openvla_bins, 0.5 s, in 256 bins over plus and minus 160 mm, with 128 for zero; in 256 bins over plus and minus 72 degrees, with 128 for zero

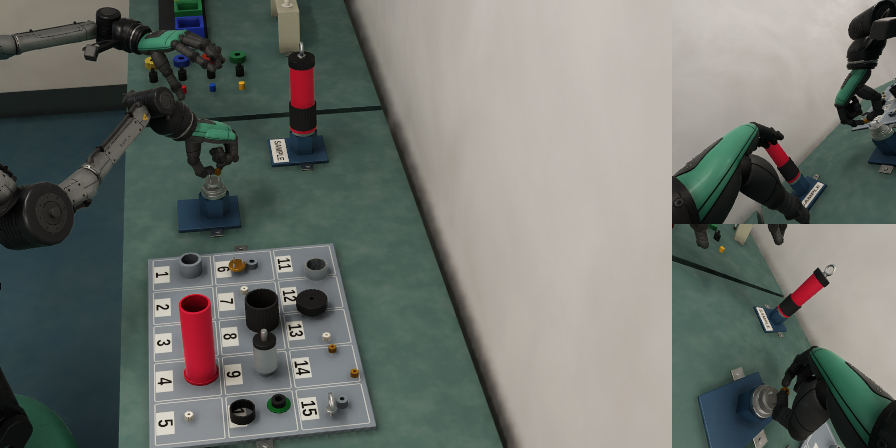R -215 -93 2050, 15 83 53, 72 -46 52, 1, tips 18 34 106, 19 57 108, 7 44 69, -10 41 61, -21 40 55. L -274 -281 2193, 64 76 14, -63 41 67, 96, tips 15 12 123, 21 -106 124, 4 -106 125, -12 -107 122, -28 -104 102. Base. Camera 1184, 0 -82 -58

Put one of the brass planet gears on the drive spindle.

128 130 129 128 128 128 0 128 128 128 128 128 128 128 128 128 128 128 128 128 128 128 128 128 128 128 128 128 255 128 128 128 128 128 128 128 128 128 128 128 128 128 128 128 128 128 128
